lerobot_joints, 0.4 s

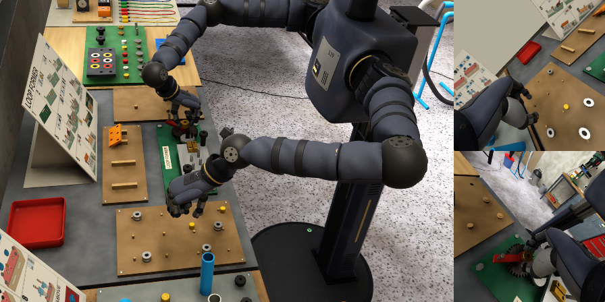R joints 89 17 -108 71 117 -103 -145, 488 -122 53, 0 0 -100, -95 -30 0, 23, tips 14 26 125, 24 64 126, 6 65 126, -10 40 66, -22 40 60. L joints 106 69 -118 107 70 -44 36, 555 334 111, 0 0 -100, -98 19 0, 19, tips 15 -23 124, 15 -71 126, 6 -44 74, -10 -41 66, -22 -39 60. Torso joints 714. Base. Camera 685 1108 890, -21 -77 -60, -97 21 8
{"right_j1.pos": 88.8, "right_j2.pos": 16.8, "right_j3.pos": -108.4, "right_j4.pos": 70.6, "right_j5.pos": 116.7, "right_j6.pos": -102.6, "right_j7.pos": -145.3, "right_grip.pos": 24, "right_thumb_x.pos": 14.5, "right_thumb_y.pos": 26.4, "right_thumb_z.pos": 124.5, "right_index_x.pos": 23.9, "right_index_y.pos": 63.9, "right_index_z.pos": 125.6, "right_middle_x.pos": 6.2, "right_middle_y.pos": 64.7, "right_middle_z.pos": 125.9, "right_ring_x.pos": -9.8, "right_ring_y.pos": 40.5, "right_ring_z.pos": 66.1, "right_little_x.pos": -21.6, "right_little_y.pos": 39.5, "right_little_z.pos": 59.5, "left_j1.pos": 106.2, "left_j2.pos": 69.2, "left_j3.pos": -118.4, "left_j4.pos": 106.8, "left_j5.pos": 70.1, "left_j6.pos": -43.9, "left_j7.pos": 36.5, "left_grip.pos": 20, "left_thumb_x.pos": 15.2, "left_thumb_y.pos": -22.8, "left_thumb_z.pos": 124.0, "left_index_x.pos": 15.2, "left_index_y.pos": -70.6, "left_index_z.pos": 125.6, "left_middle_x.pos": 6.3, "left_middle_y.pos": -43.5, "left_middle_z.pos": 74.3, "left_ring_x.pos": -9.7, "left_ring_y.pos": -40.5, "left_ring_z.pos": 66.2, "left_little_x.pos": -21.5, "left_little_y.pos": -39.3, "left_little_z.pos": 59.7, "t1.pos": 714.1, "forward.pos": 0.0, "left.pos": 0.0, "turn_left.pos": 0.0}

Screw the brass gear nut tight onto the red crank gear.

{"right_j1.pos": 88.5, "right_j2.pos": 27.3, "right_j3.pos": -106.4, "right_j4.pos": 74.7, "right_j5.pos": 128.8, "right_j6.pos": -86.1, "right_j7.pos": -113.2, "right_grip.pos": 4, "right_thumb_x.pos": 18.4, "right_thumb_y.pos": 59.5, "right_thumb_z.pos": 111.9, "right_index_x.pos": 21.5, "right_index_y.pos": 49.3, "right_index_z.pos": 119.7, "right_middle_x.pos": 5.2, "right_middle_y.pos": 50.9, "right_middle_z.pos": 119.0, "right_ring_x.pos": -9.8, "right_ring_y.pos": 40.5, "right_ring_z.pos": 61.8, "right_little_x.pos": -20.4, "right_little_y.pos": 39.5, "right_little_z.pos": 56.2, "left_j1.pos": 106.8, "left_j2.pos": 69.4, "left_j3.pos": -118.2, "left_j4.pos": 107.0, "left_j5.pos": 70.7, "left_j6.pos": -44.5, "left_j7.pos": 36.0, "left_grip.pos": 20, "left_thumb_x.pos": 15.3, "left_thumb_y.pos": -22.6, "left_thumb_z.pos": 124.0, "left_index_x.pos": 15.3, "left_index_y.pos": -70.7, "left_index_z.pos": 125.3, "left_middle_x.pos": 6.2, "left_middle_y.pos": -43.6, "left_middle_z.pos": 74.0, "left_ring_x.pos": -9.8, "left_ring_y.pos": -40.1, "left_ring_z.pos": 66.0, "left_little_x.pos": -21.4, "left_little_y.pos": -39.4, "left_little_z.pos": 59.7, "t1.pos": 709.5, "forward.pos": 0.0, "left.pos": 0.0, "turn_left.pos": 0.0}
